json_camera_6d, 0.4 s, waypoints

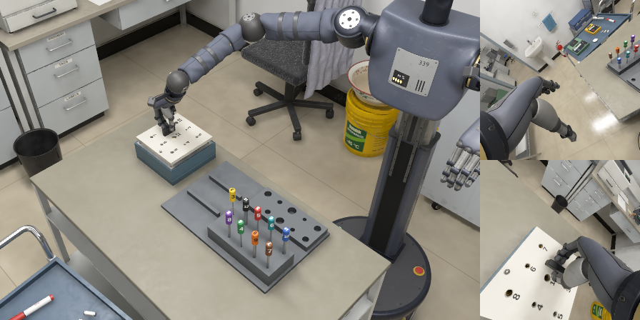R -252 -118 1811, 15 80 58, -71 -33 63, 22, tips 15 28 124, 23 65 125, 7 65 125, -10 40 64, -22 39 56. L 492 15 1151, 0 72 69, 75 -46 48, 96, tips 15 12 123, 21 -106 124, 4 -106 125, -13 -107 122, -28 -104 102. Base. Camera 2143, 0 -73 -69
{"right": {"position": [-0.252, -0.118, 1.811], "rotation": [-0.691, 0.506, -0.516, -0.708, -0.327, 0.627], "gripper": 0.022, "thumb": [0.015, 0.028, 0.124], "index": [0.023, 0.065, 0.125], "middle": [0.007, 0.065, 0.125], "ring": [-0.010, 0.040, 0.064], "little": [-0.022, 0.039, 0.056]}, "left": {"position": [0.492, 0.015, 1.151], "rotation": [-0.665, -0.515, 0.541, 0.746, -0.458, 0.483], "gripper": 0.096, "thumb": [0.015, 0.012, 0.123], "index": [0.021, -0.106, 0.124], "middle": [0.004, -0.106, 0.125], "ring": [-0.013, -0.107, 0.122], "little": [-0.028, -0.104, 0.102]}, "base": [0.000, 0.000, 0.000]}

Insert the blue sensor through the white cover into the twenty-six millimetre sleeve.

{"right": {"position": [-0.252, -0.144, 1.786], "rotation": [-0.691, 0.506, -0.516, -0.708, -0.326, 0.627], "gripper": 0.022, "thumb": [0.015, 0.028, 0.124], "index": [0.023, 0.066, 0.125], "middle": [0.007, 0.065, 0.125], "ring": [-0.010, 0.040, 0.065], "little": [-0.021, 0.040, 0.059]}, "left": {"position": [0.493, 0.015, 1.151], "rotation": [-0.665, -0.515, 0.541, 0.747, -0.458, 0.483], "gripper": 0.096, "thumb": [0.015, 0.012, 0.123], "index": [0.021, -0.106, 0.124], "middle": [0.004, -0.106, 0.125], "ring": [-0.013, -0.107, 0.122], "little": [-0.028, -0.104, 0.102]}, "base": [0.000, 0.000, 0.000]}
